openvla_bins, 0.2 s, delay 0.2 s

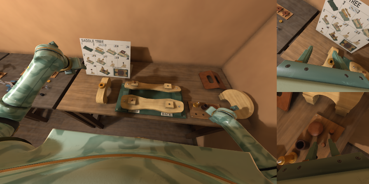R 512 155 636, 45 15 88, 63 65 -43, 36. L -354 -137 540, -16 -7 98, 96 -22 14, 66. Base. Camera 650, 0 -55 -84

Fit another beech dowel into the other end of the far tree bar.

128 128 128 128 128 128 1 128 128 128 128 128 128 153 128 128 128
